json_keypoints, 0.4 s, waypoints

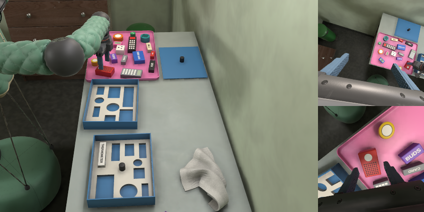R 611 -54 63, 0 0 -100, 41 91 -1, 64. L 583 386 478, 43 0 -90, 0 -100 0, 110. Base. Camera 659 -1447 966, 12 75 -65, 99 -14 2
{"right": {"points": [611.1, -53.2, 183.5, 593.4, -91.9, 63.7, 627.8, -15.4, 63.2]}, "left": {"points": [531.5, 386.1, 586.2, 583.4, 321.2, 477.9, 583.4, 451.2, 478.1]}, "base": [0.0, 0.0, 0.000]}

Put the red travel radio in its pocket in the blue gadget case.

{"right": {"points": [609.9, -56.2, 149.8, 593.0, -94.6, 29.8, 626.9, -17.9, 29.7]}, "left": {"points": [531.6, 386.2, 586.1, 583.5, 321.3, 477.9, 583.5, 451.3, 478.0]}}
